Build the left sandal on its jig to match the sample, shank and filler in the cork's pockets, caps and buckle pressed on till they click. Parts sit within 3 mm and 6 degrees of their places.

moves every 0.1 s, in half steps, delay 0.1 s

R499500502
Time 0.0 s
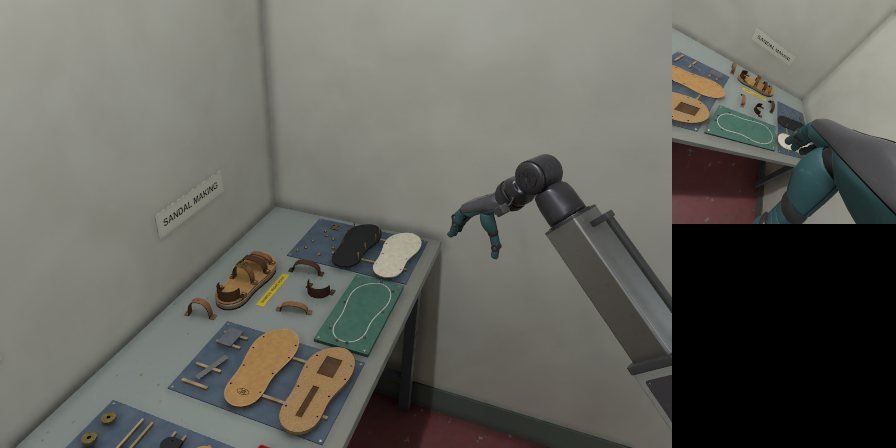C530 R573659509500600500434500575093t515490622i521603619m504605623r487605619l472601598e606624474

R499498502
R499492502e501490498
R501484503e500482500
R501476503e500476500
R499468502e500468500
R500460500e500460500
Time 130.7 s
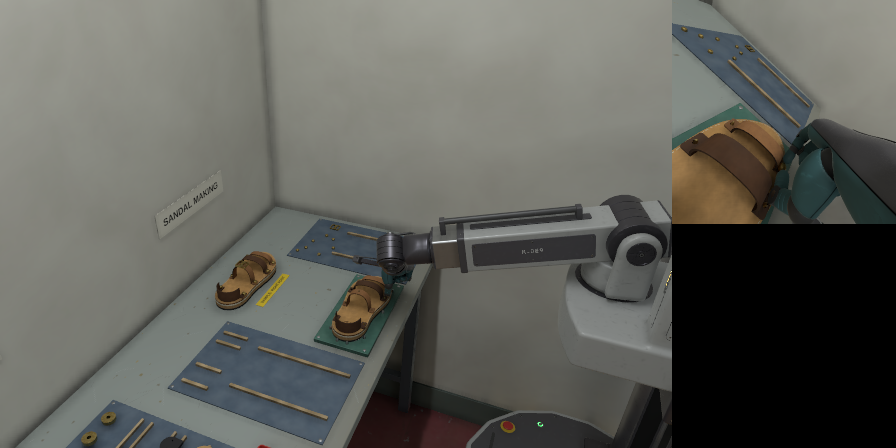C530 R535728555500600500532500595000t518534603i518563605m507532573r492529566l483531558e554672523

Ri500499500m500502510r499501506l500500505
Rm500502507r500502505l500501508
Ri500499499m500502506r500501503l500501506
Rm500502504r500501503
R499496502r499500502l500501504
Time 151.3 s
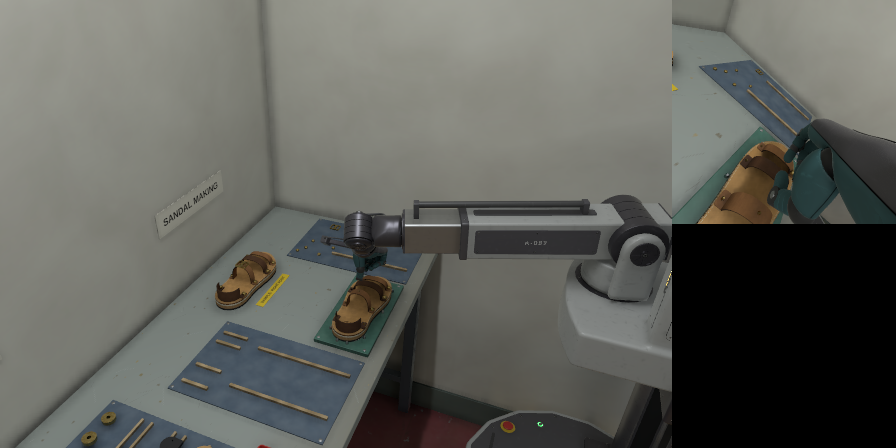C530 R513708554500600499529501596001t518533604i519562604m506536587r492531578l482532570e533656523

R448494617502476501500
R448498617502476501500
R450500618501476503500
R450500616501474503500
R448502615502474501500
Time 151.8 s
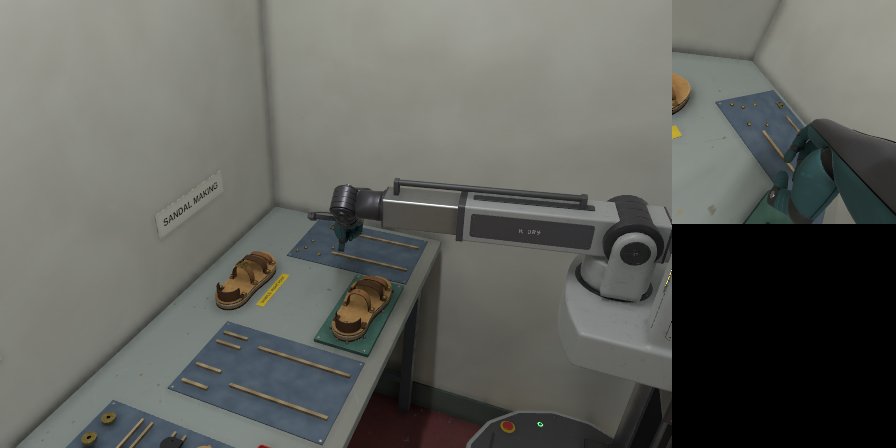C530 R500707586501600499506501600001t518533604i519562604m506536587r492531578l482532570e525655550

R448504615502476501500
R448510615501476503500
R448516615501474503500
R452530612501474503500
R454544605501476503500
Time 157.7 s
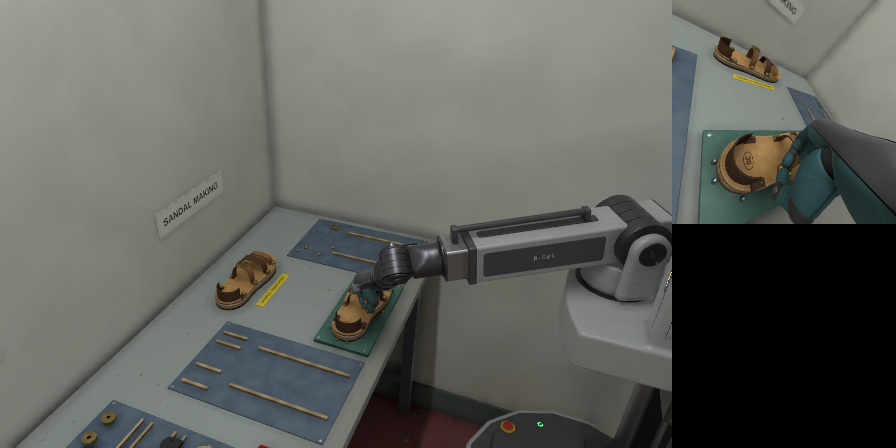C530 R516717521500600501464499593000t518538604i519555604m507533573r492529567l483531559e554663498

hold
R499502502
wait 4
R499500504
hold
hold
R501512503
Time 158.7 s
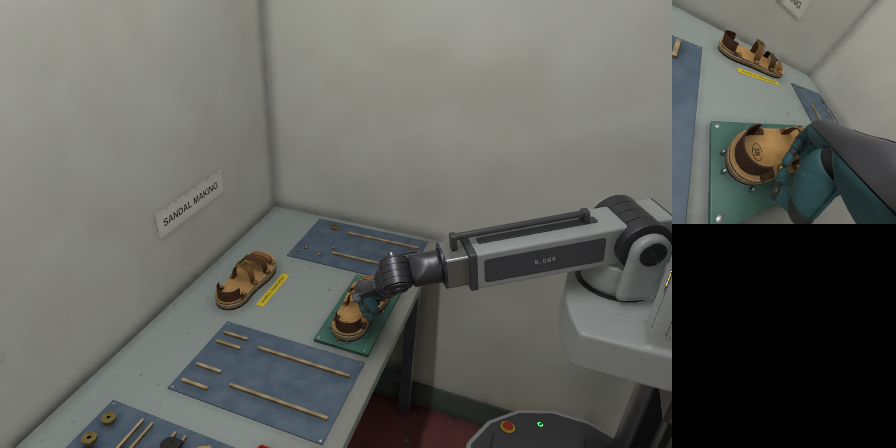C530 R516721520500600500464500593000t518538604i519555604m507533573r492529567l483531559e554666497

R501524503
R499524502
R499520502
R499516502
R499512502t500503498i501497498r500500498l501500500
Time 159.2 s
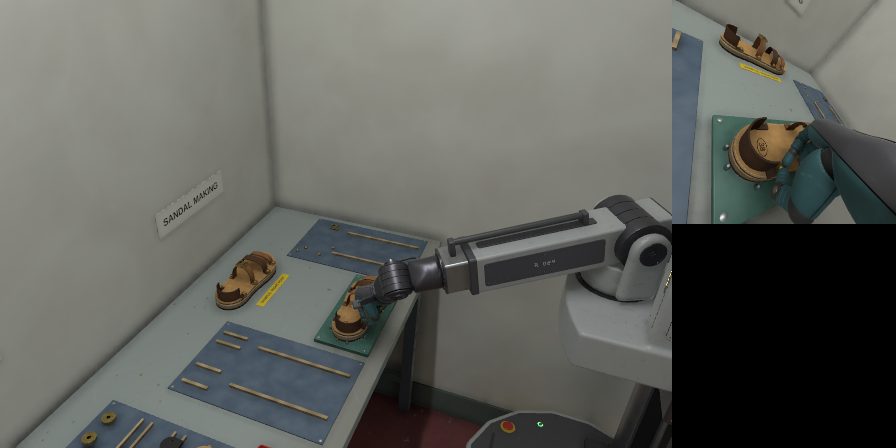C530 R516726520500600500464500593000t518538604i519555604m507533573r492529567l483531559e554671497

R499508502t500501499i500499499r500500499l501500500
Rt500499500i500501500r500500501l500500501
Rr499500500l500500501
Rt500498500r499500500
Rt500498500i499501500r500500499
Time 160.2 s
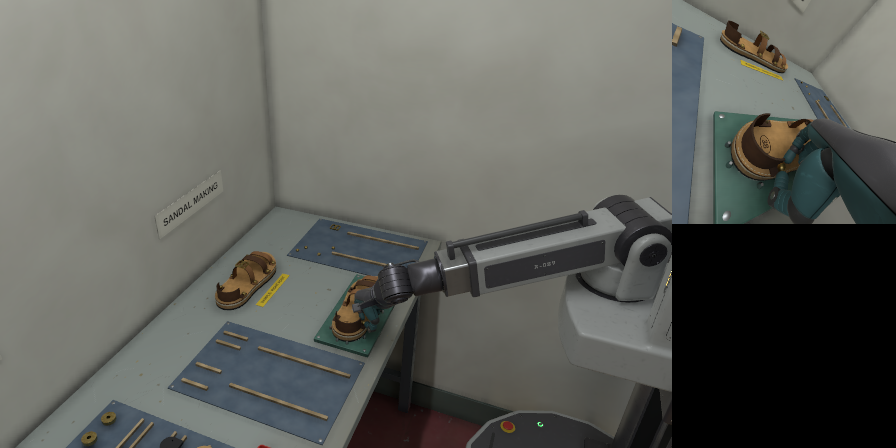C530 R516727520500600500464500593001t517533604i518563604m507534578r492530571l482531561e554671497

Ri500499500l500502508
Rm500501506r499501503l500501503
Rm500501503l500501502
Rm500501502
R499496502
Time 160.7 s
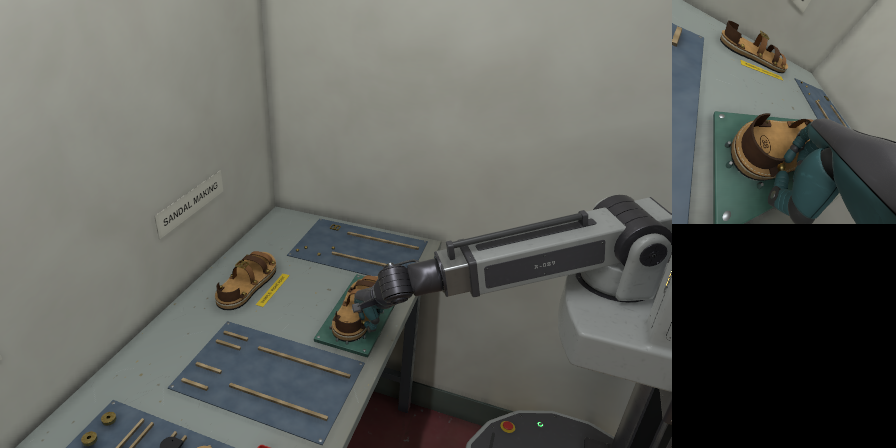C530 R516727520500600500464500593001t517534604i518562605m506536586r491531578l482532570e554671497

R499476502500498500500
R500452504500494500500
R497426518500488500500
R492414540500482500500
R483436575500480500500
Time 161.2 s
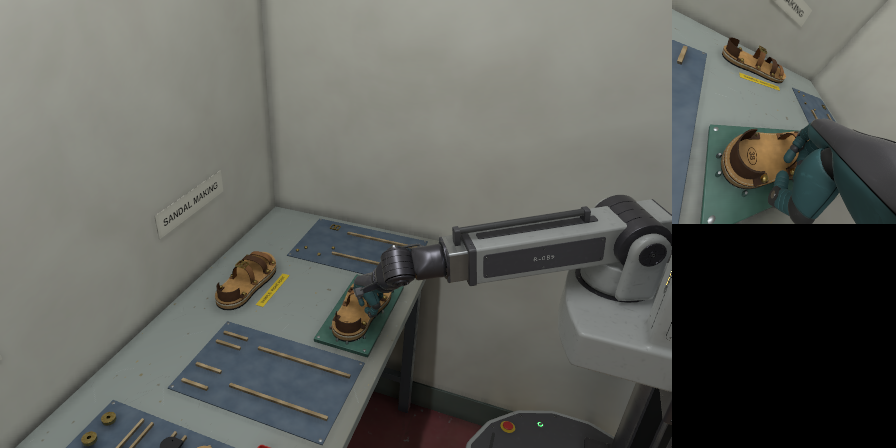C530 R516714522500600500457500590001t517534604i518562605m506536586r491532578l482532570e555663498

R477464607500480500500
R473484622500480500500
R473496624500478500500
R472502626502478501500
R472502626501478503500
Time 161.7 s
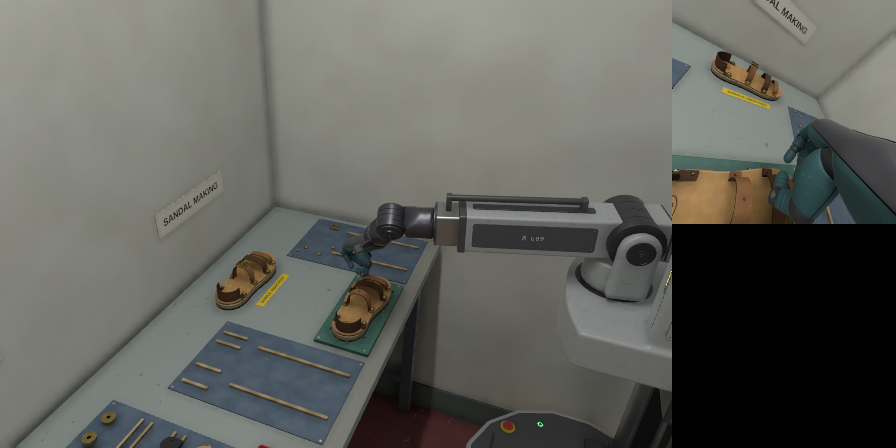C530 R509707555501600500438501579001t517534604i518562605m506536586r491532578l482532570e553655530

R472500626501478503500
R474500627502480501500
R474502627502480501500
R472502626502478501500
R472500626500478500500
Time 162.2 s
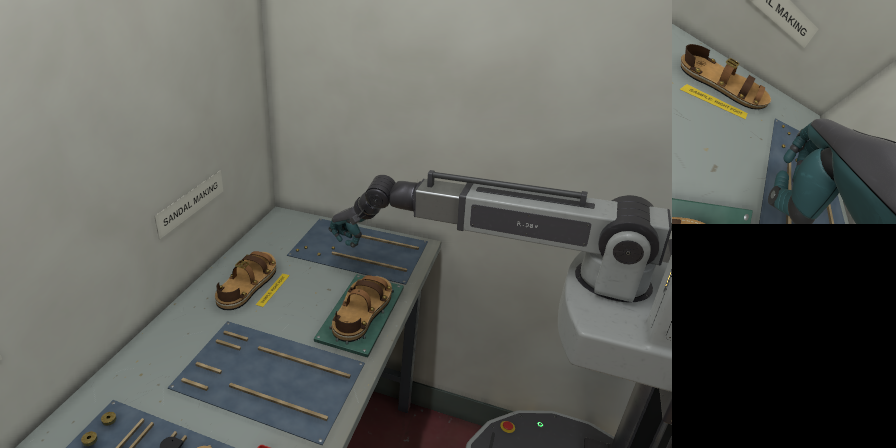C530 R503707589501600500423501564001t517534604i518562605m506536586r491532578l482532570e548655562

R473504624499480502500
R474522621501480503500
R476542609502480501500
R482570577502480501500
R490592543500482500500
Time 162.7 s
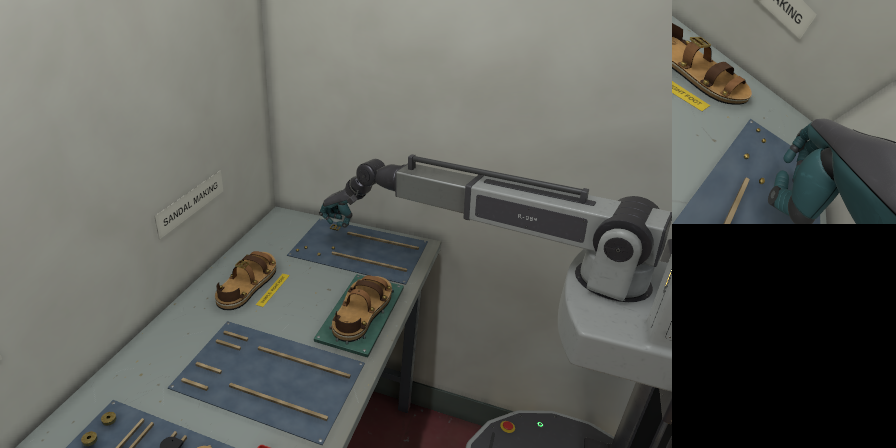C530 R497716619501600500412501547001t517534604i518562605m506536586r491532578l482532570e542663593

R497582520500486500500
R498558506502490501500
R500530500
hold
hold
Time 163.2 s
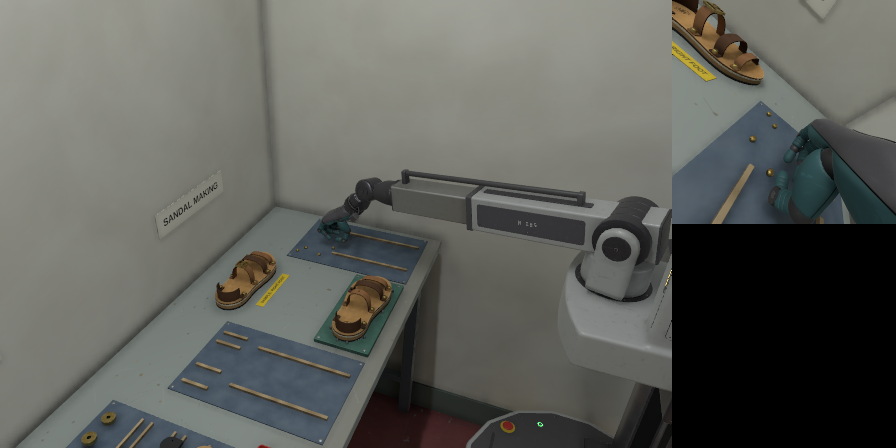C530 R497730621501600500409500540001t517534604i518562605m506536586r491532578l482532570e542675597

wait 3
R500500500
hold
hold
R497512497
R495524496
R496528499
R498524499t500501500i500498500
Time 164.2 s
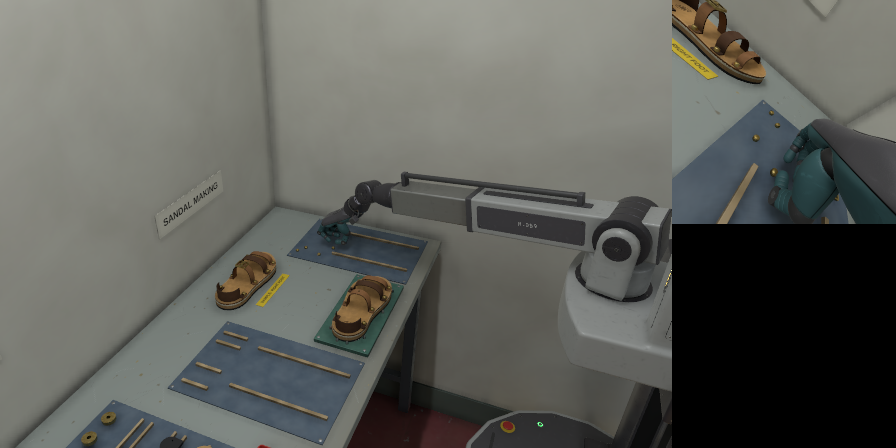C530 R496732621501600500409500541001t517534604i518562605m506536586r491532578l482532570e541677597

R500518500t500505500i501495499
R500512500
Ri501495499
Rt500500501i500498499
Rt500499499i500498499m500500499
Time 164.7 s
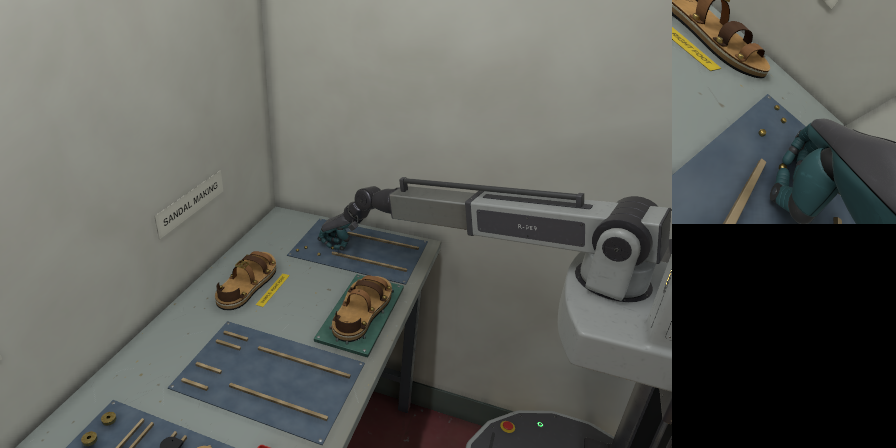C530 R496736620501600500409500541000t517538604i519558604m506536586r491532578l482532570e541680597

Rt501501498i501497498m500498496r500499496l501499497
Rl502499496
Rt501503498i501496498m500498496r500499496
Rt500503499m500498496r500499496l502500496
Rm500499496r500499496l501500496
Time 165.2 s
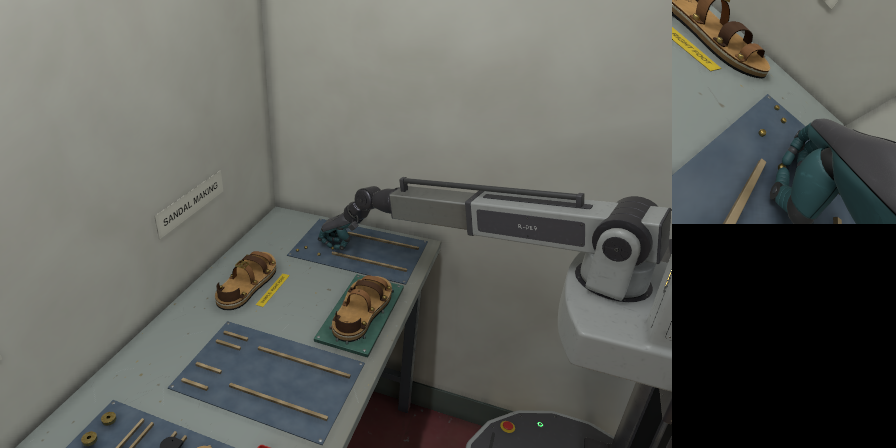C530 R496737620501600500409500541000t518537603i520556603m506534582r491531575l483531566e541680597

R499500502m501499496r500499496
R499488502m501499496r500499496l501500497
R499472502t500503498m500499496r500499496l501500497
R500452500499498502500
R501434498497496501500t500504497i500496498m500500497r500500496
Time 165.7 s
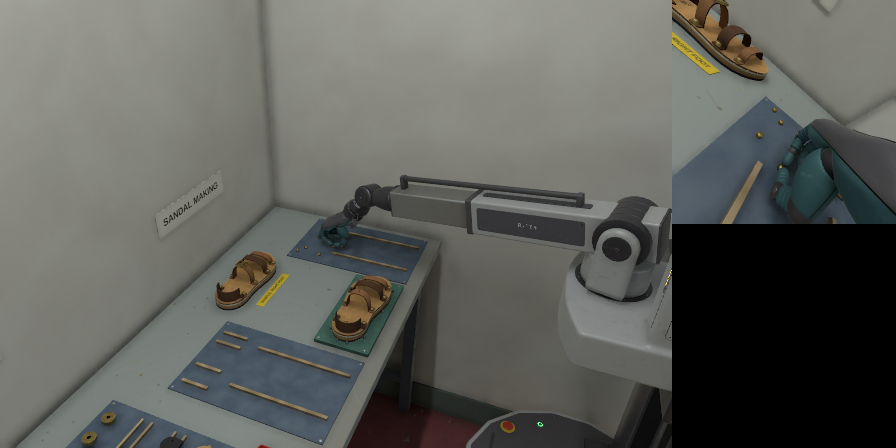C530 R496732620500600500409500540000t518538604i520556603m507532576r491529569l483531560e542675597

R501412492498494499500
R501404479500494500500
R502434439500494500500t500504498m500500498r500500497
R503472401500494500500
R503494384500494500500
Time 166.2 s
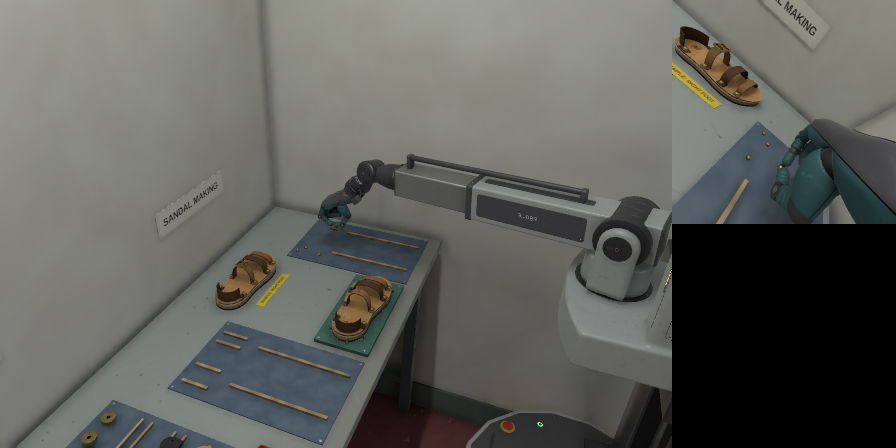C530 R496712610500600500406500535000t518538604i519556603m507533573r492529567l483531559e543659586

R504500380498494499500
R506502381498492499500
R506502381498492499500
R504500382498494499500
R504500382500494500500
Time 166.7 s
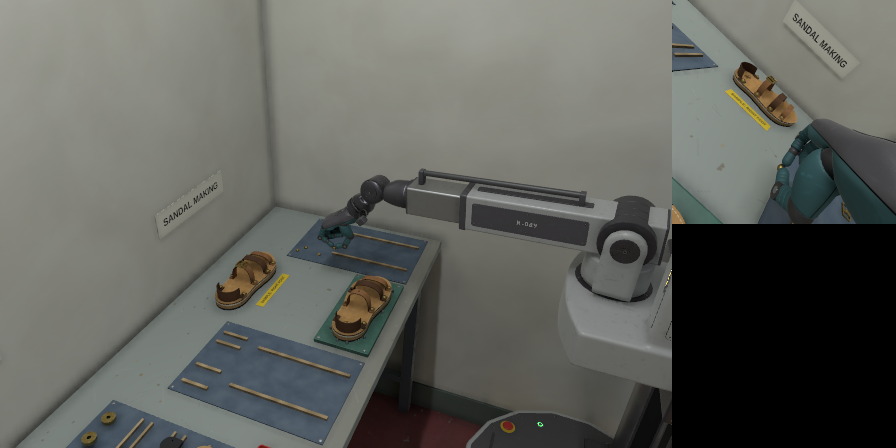C530 R497712577500600500405500530000t518538604i519556603m507533572r492529567l483531558e547659558

R504500382500494500500
R504500382498494499500
R506502382498492499500
R505504384498492499500
R503514394498494499500
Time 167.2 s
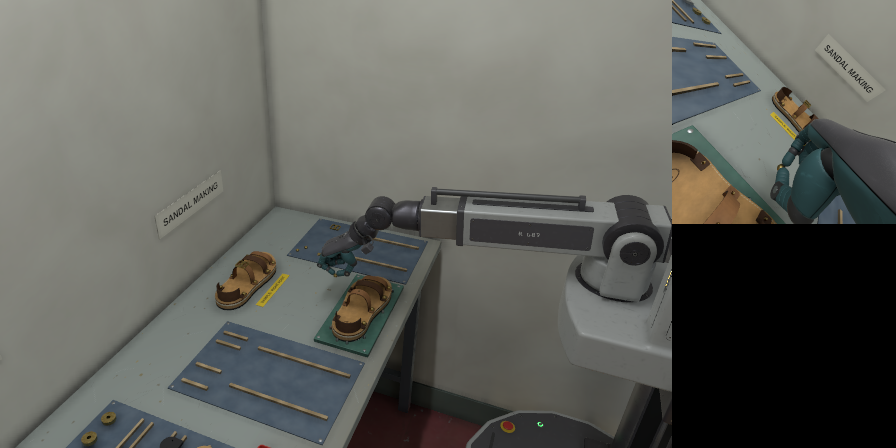C530 R498712543500600501403500524000t518538604i519556603m507533572r492529567l483531558e550659531

R503526413498496499500
R502538449498496499500
R500540483
R500526500
R500508504
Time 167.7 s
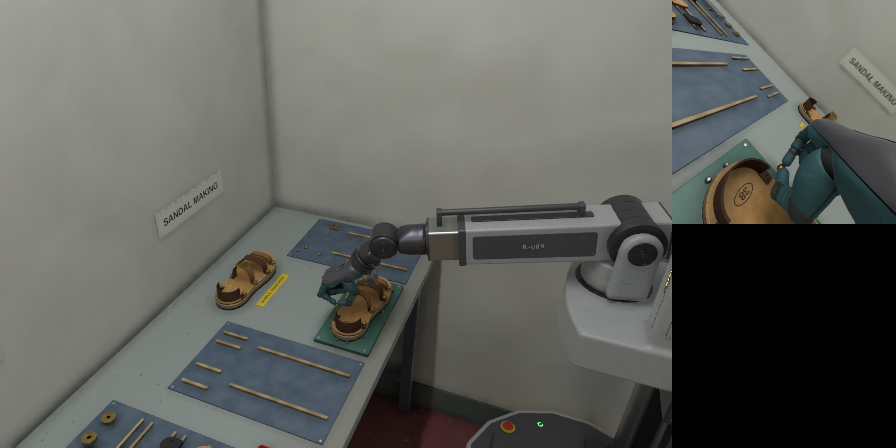C530 R498720527501600500402501521000t518538604i519556603m507533572r492529567l483531558e550666521

R500502504
hold
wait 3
R499500504
hold
Rt500505497
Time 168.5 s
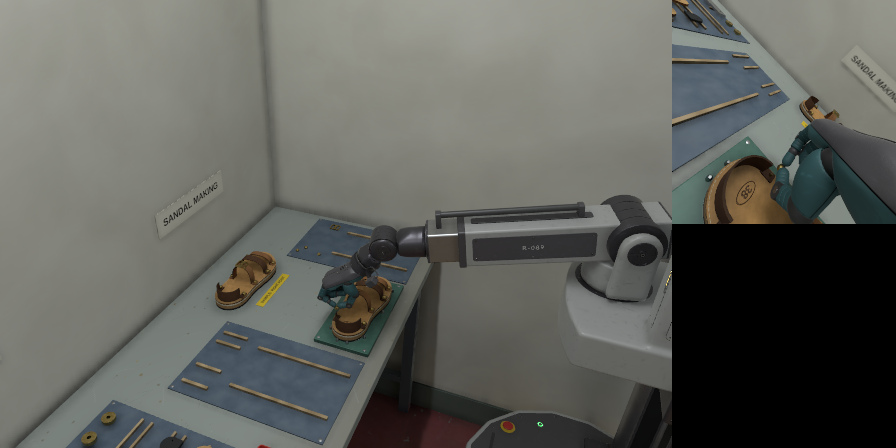C530 R498720528501600500402501520000t518538604i519556603m507533572r492529567l483531558e550666522

hold
hold
R502512501
R503524499
R500524500
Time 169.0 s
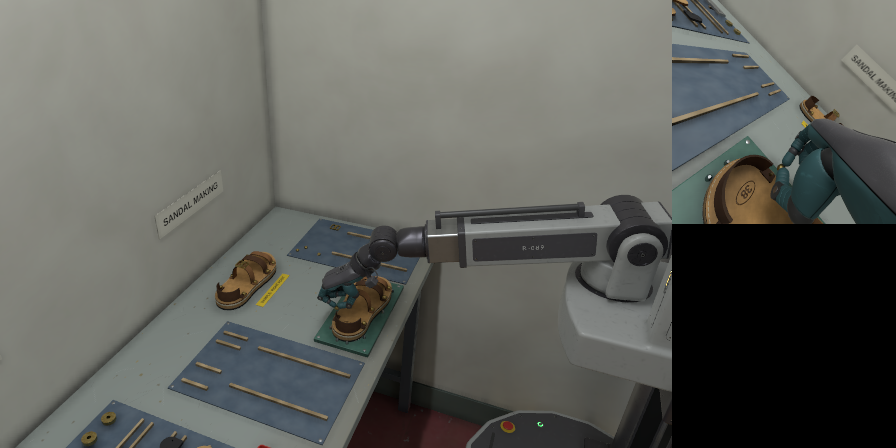C530 R498722528501600500402501520000t518538604i519556603m507533572r492529567l483531558e550668521

R499520502
R501516503
R499512502t500504497i501497499
R499506502t500501499i500499500r500500499l500500501
R499504502t500499500i500501500r500500501l500500501
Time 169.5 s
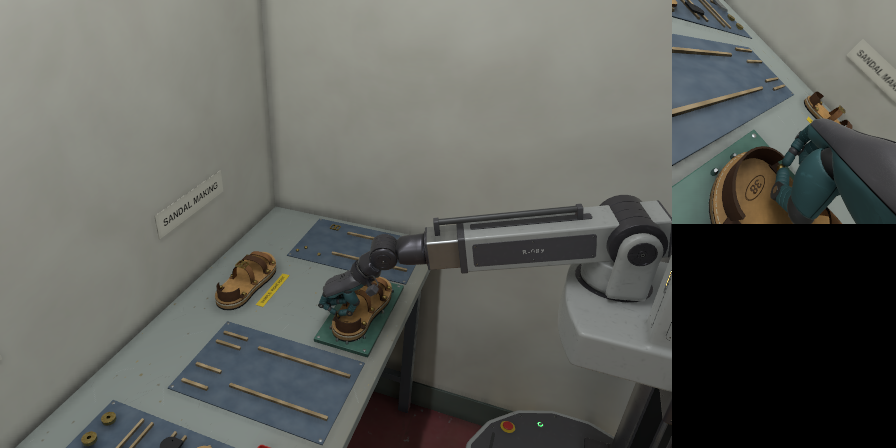C530 R498727527501600500402501520000t518538604i520556603m507533572r492529567l483531558e550671521

Rr499500500l501500500
Rt500498500i500501500r500500499l501500500
Ri499502501r500500499
Rt500496500i499504501
Ri499505502
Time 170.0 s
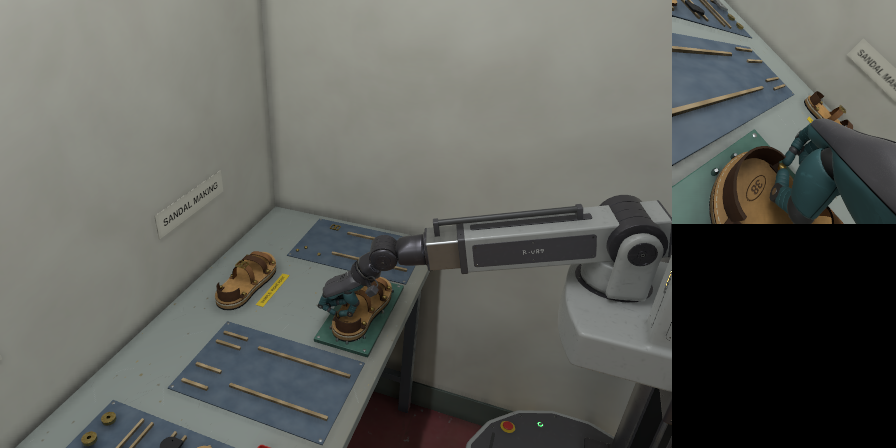C530 R498727527501600500402501520000t518536604i519557603m507533572r492529567l483531558e550671521

Rt500498500
Rm500501503r500501503l500500502
Rm500502506r500500505l499500505
Rm500502507r500500505
Rm499502506r500500505l499501508
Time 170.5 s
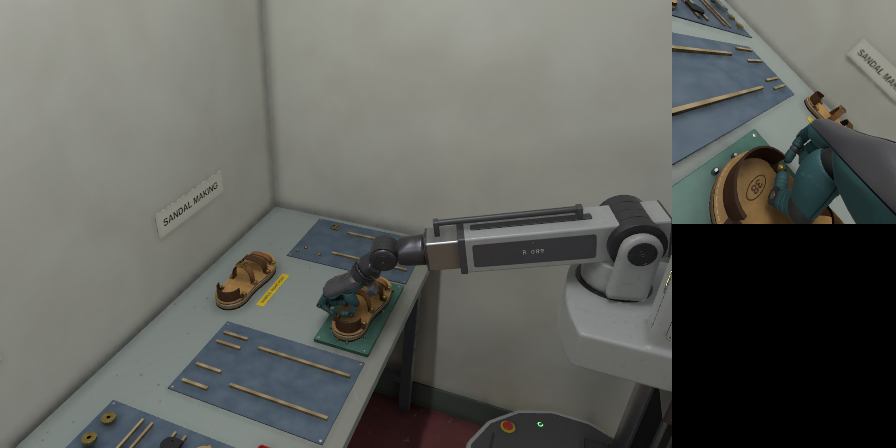C530 R498727527501600500402501520000t518533604i518562605m507534576r492529571l483531561e550671521

Rm499500507r499502506l500502507
Rm499501506l500501506
R499496502m500501505r500501502
R499476502r500501501l500500502
R498454506m500501502
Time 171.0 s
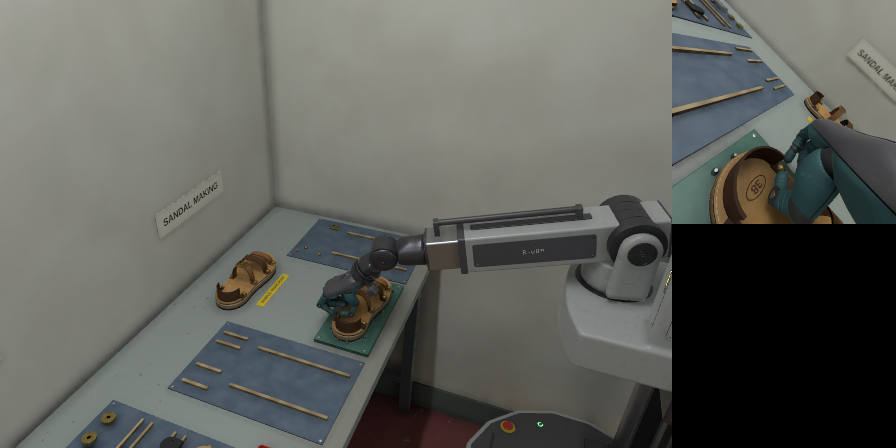C530 R498726527501600500402501520000t518533604i518562605m506535585r491531578l482532569e550669521

R491440529500504500500m500501502
R480436559500506500500
R470458587500506500500
R462482607500506500500
R457496616500506500500
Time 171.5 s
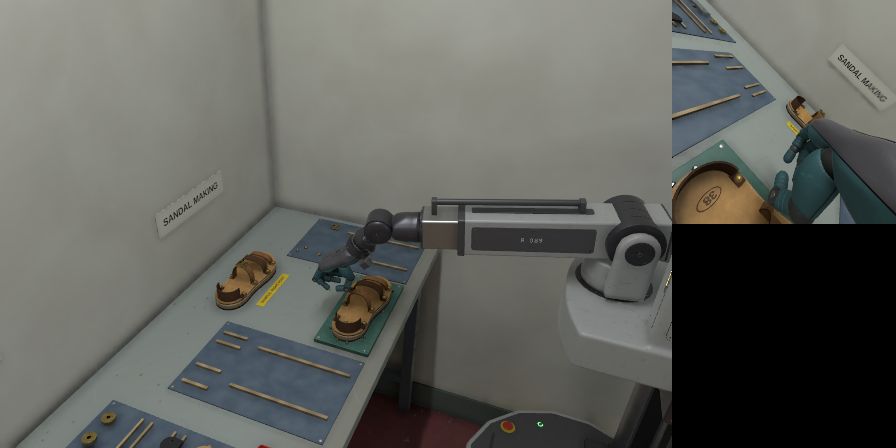C530 R495713539500600500403500524001t518533604i518562605m506536587r491531578l482532570e546660530

R458498619500506500500
R458500619500506500500
R458500617502508501500
R458500617502508501500
R458500617501506503500
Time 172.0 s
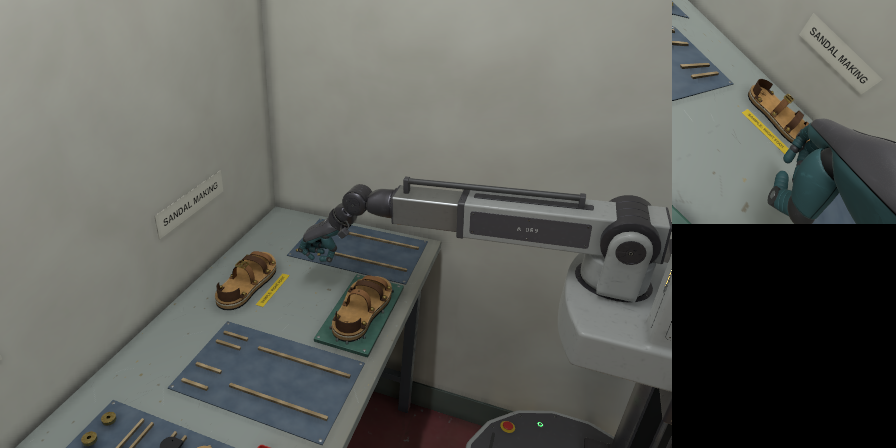C530 R483712575501600499405501530001t518533604i518562605m506536587r491531578l482532570e531659562

R458500617501506503500
R459502615502508501500
R460510613500508500500
R462522607500506500500
R470550587502506501500
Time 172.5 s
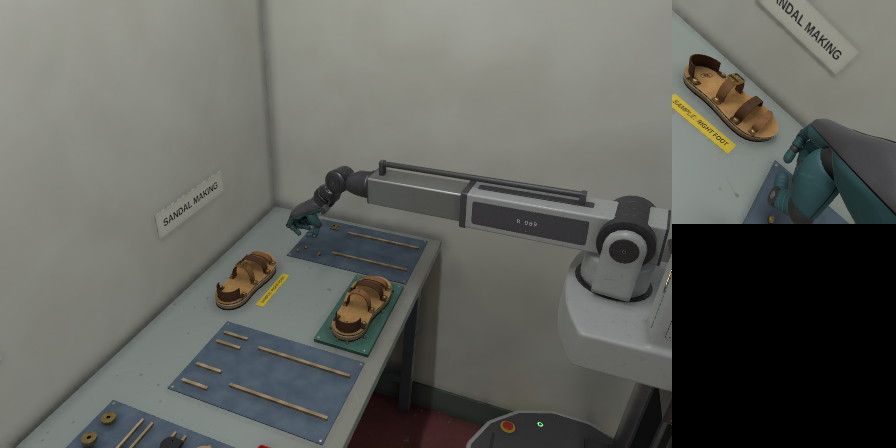C530 R472714607501600499407501536001t518533604i518562605m506536587r491531578l482532570e519662590

R478572560502506501500
R489570530
R496554509502504501500
R500530500
hold
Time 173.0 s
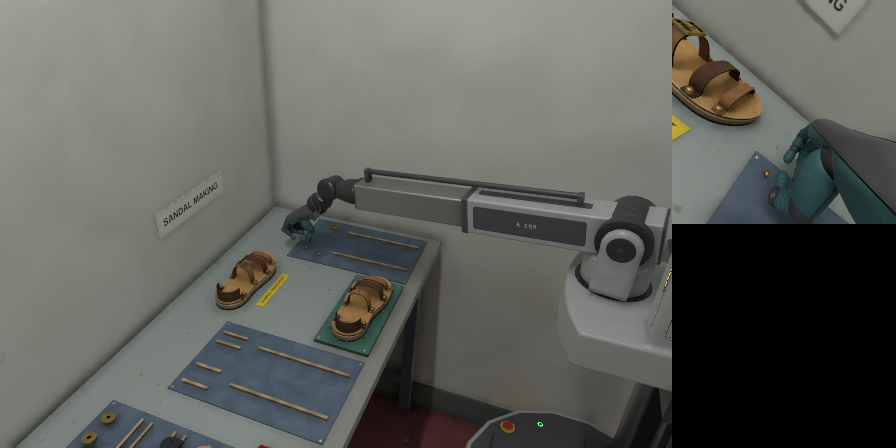C530 R468730619501600499408501540001t518533604i518562605m506536587r491531578l482532570e515675597

hold
R500500500
hold
hold
R500500500
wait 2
R499512497
R498524495
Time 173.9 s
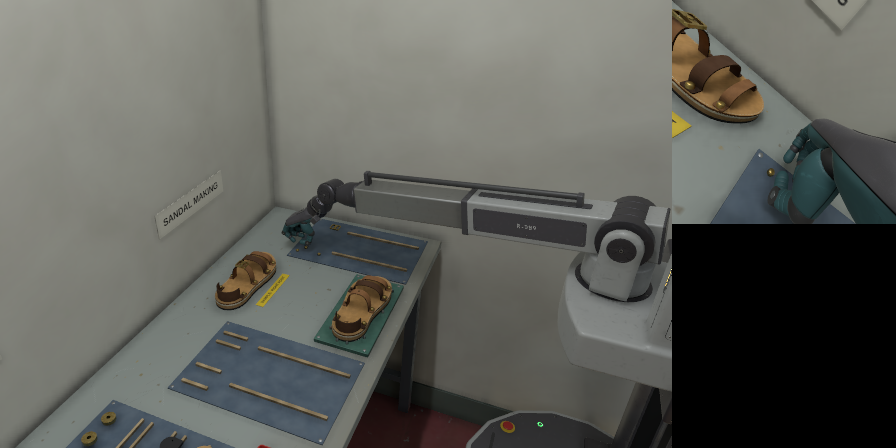C530 R468731618500600500408500540001t518533604i518562605m506536587r491531578l482532570e515676596

R497526497
R498522499t500502500i500498499
R500516500t500505500i501495499
R500510500
Ri501495499
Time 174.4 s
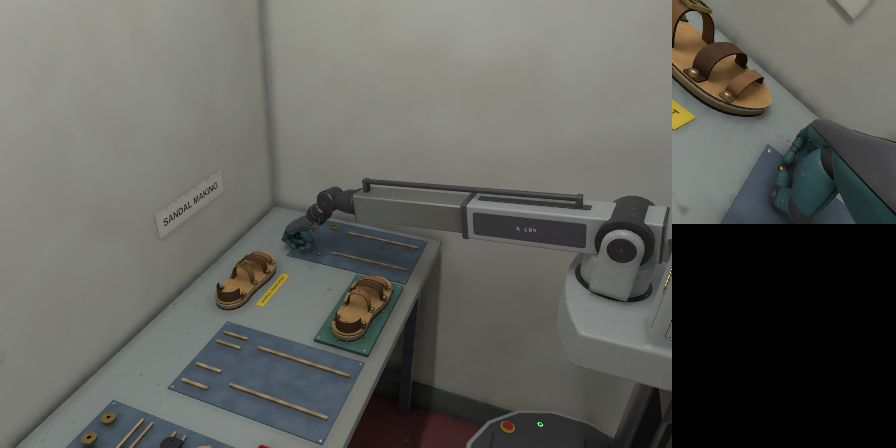C530 R468736617500600500408500540000t518536604i519559604m506536587r491531578l482532570e515680596

Rt500502500i501495499
Rt500499499i500499499r500500499
R499502502t500501498i500497498m500499496r500499496l501500498
Rm500498496l501499496
Rt501504498i501496498m500498496r500499496
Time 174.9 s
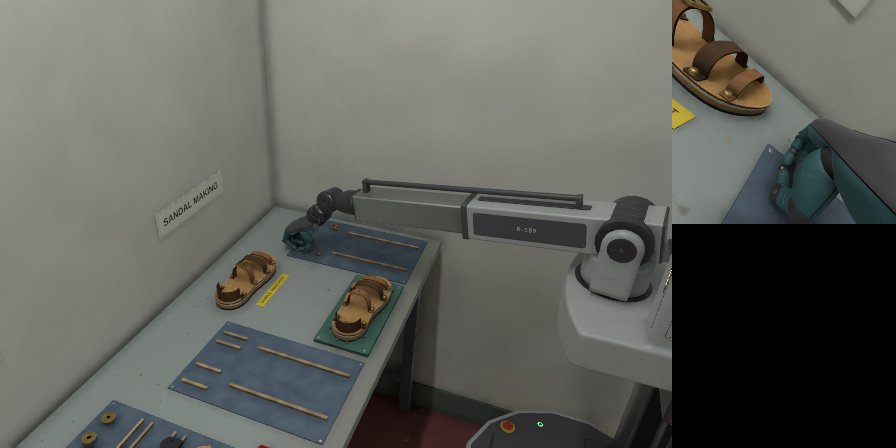C530 R468737617500600500408500540000t518537604i519556603m506535584r491531576l482532568e515681596

Rm500498496r500499496l501499496
Rm500498496r500499496l501500496
R500498500t500503498m500499496r500499496l501500496
R500486500500496500500i500496498m500499496r500499496l501500497
R501470498500492500500m500499496r500499496l501500497
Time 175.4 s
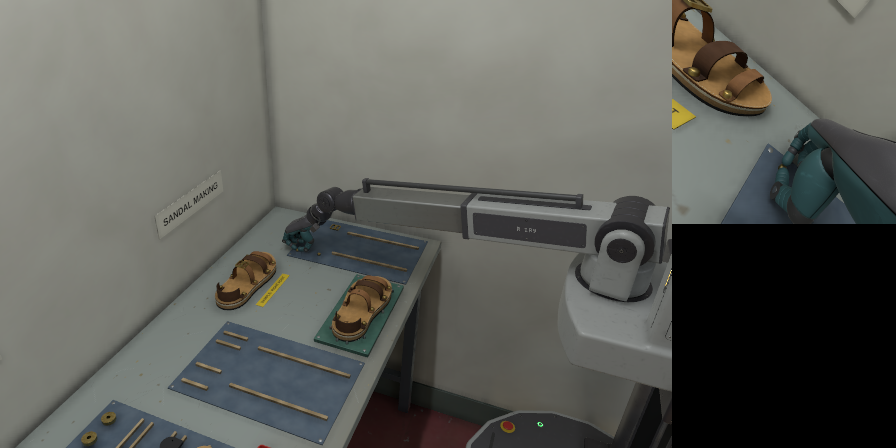C530 R468735617500600500408500539000t518537604i520556603m506533579r492529571l483531562e515680596

R505450491499480502500m500499496r500499496
R513438477500466500500
R527450446500454500500m500500497r500500497
R540466417500446500500
R548480400498444499500
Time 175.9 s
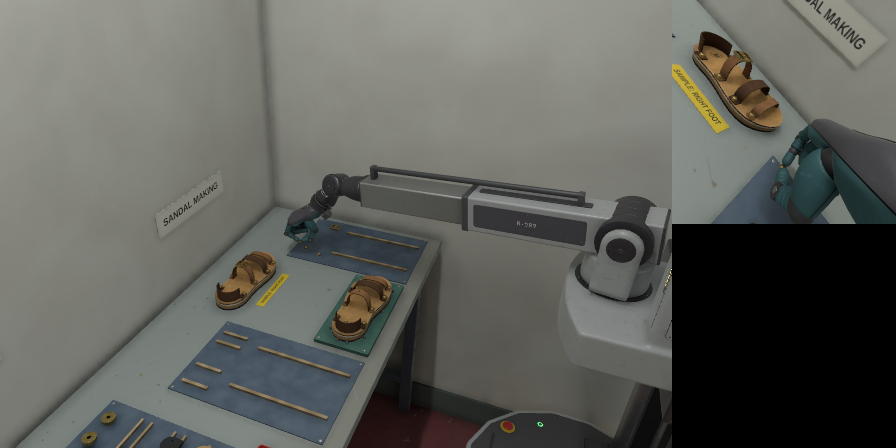C530 R472723608500600500401500511000t518537604i519556604m507532574r492529568l484531559e519670595

R549488397498444499500
R549494397498442499500
R549498397498442499500
R549500397498442499500
R549500397499442497500
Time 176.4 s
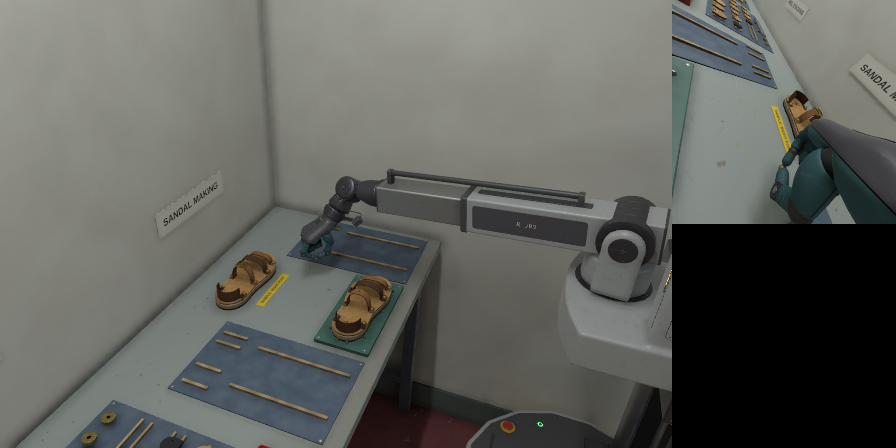C530 R486720577499600501412500453000t518537604i519556604m507532573r492529568l484531559e530667579

R549502397499444497500
R549502399499444497500
R548502400497444497500
R546502406497448497500
R537502424498458499500
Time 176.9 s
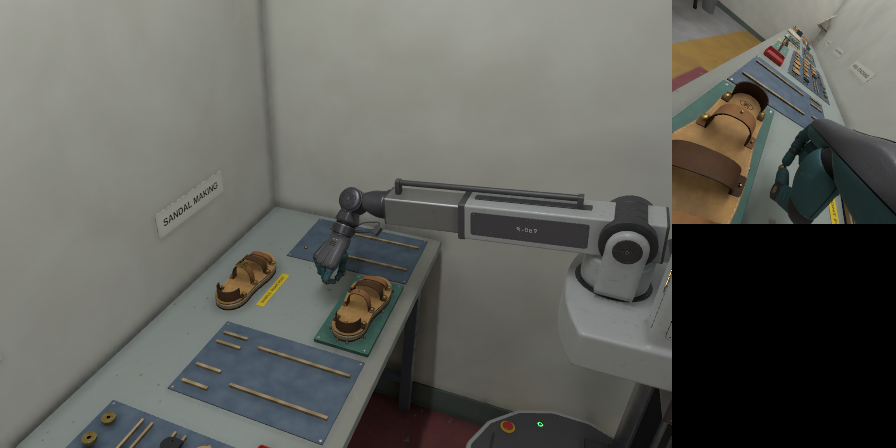C530 R497720551500600501444501417000t518537604i519556604m507532573r492529568l484531559e532666566

R525502445498470499500
R512502473499484497500
hold
hold
R501500503498500499500
